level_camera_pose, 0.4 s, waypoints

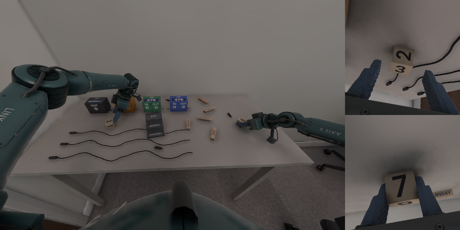R 390 454 451, -29 72 63, -91 0 -42, 38. L -308 408 465, -53 82 -21, 37 0 -93, 63. Base. Camera 476, 0 66 75, 100 0 0
R597614363471572563409500458038 L423602366447582479537500407063 B500500500

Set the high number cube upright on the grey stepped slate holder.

R582597364473572564425526439026
